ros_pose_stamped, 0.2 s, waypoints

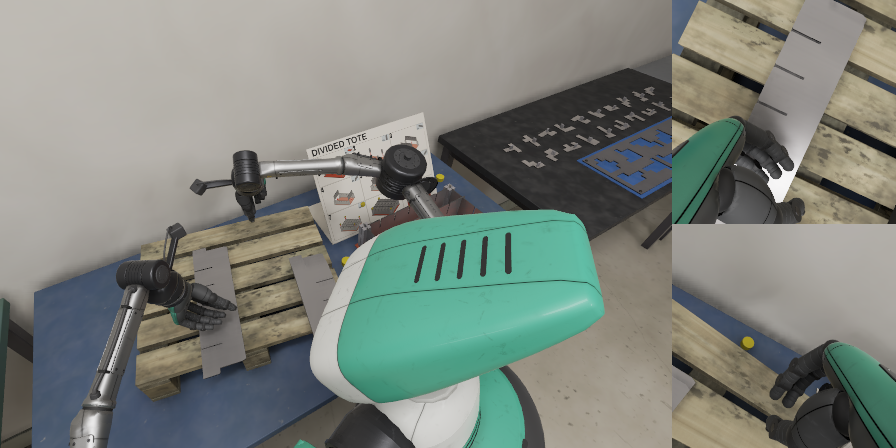R 630 -152 208, -7 3 -100, 84 -54 -7, 14, tips 15 32 124, 24 61 126, 6 61 125, -10 40 66, -21 39 59. L 492 57 169, -54 -51 -67, -69 -18 70, 27, tips 15 -26 125, 21 -68 125, 4 -68 125, -13 -68 122, -27 -71 109. Base. Camera 45 230 858, 43 -54 -72, -79 -62 -1
right_pose: {position: {x: 0.6303, y: -0.1520, z: 0.2081}, orientation: {x: -0.876, y: -0.481, z: 0.023, w: 0.028}}
right_gripper: {position: 0.0138}
right_thumb: {thumb_x: 0.0150, thumb_y: 0.0323, thumb_z: 0.1243}
right_index: {index_x: 0.0236, index_y: 0.0610, index_z: 0.1257}
right_middle: {middle_x: 0.0059, middle_y: 0.0612, middle_z: 0.1252}
right_ring: {ring_x: -0.0103, ring_y: 0.0403, ring_z: 0.0662}
right_little: {little_x: -0.0214, little_y: 0.0386, little_z: 0.0593}
left_pose: {position: {x: 0.4920, y: 0.0570, z: 0.1685}, orientation: {x: 0.764, y: -0.500, z: -0.096, w: 0.397}}
left_gripper: {position: 0.0275}
left_thumb: {thumb_x: 0.0147, thumb_y: -0.0256, thumb_z: 0.1247}
left_index: {index_x: 0.0210, index_y: -0.0679, index_z: 0.1255}
left_middle: {middle_x: 0.0035, middle_y: -0.0682, middle_z: 0.1251}
left_ring: {ring_x: -0.0127, ring_y: -0.0684, ring_z: 0.1216}
left_little: {little_x: -0.0275, little_y: -0.0706, little_z: 0.1095}
base: {forward: 0.0000, left: 0.0000, turn_left: 0.000}

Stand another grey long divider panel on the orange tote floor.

right_pose: {position: {x: 0.6508, y: -0.1018, z: 0.1947}, orientation: {x: -0.876, y: -0.481, z: 0.020, w: 0.027}}
right_gripper: {position: 0.0133}
right_thumb: {thumb_x: 0.0149, thumb_y: 0.0326, thumb_z: 0.1243}
right_index: {index_x: 0.0236, index_y: 0.0614, index_z: 0.1258}
right_middle: {middle_x: 0.0059, middle_y: 0.0605, middle_z: 0.1251}
right_ring: {ring_x: -0.0104, ring_y: 0.0405, ring_z: 0.0663}
right_little: {little_x: -0.0211, little_y: 0.0385, little_z: 0.0593}
left_pose: {position: {x: 0.4844, y: 0.0956, z: 0.1690}, orientation: {x: 0.755, y: -0.452, z: -0.116, w: 0.461}}
left_gripper: {position: 0.0274}
left_thumb: {thumb_x: 0.0149, thumb_y: -0.0262, thumb_z: 0.1247}
left_index: {index_x: 0.0209, index_y: -0.0683, index_z: 0.1255}
left_little: {little_x: -0.0275, little_y: -0.0707, little_z: 0.1095}
base: {forward: 0.0000, left: -0.0001, turn_left: 0.000}
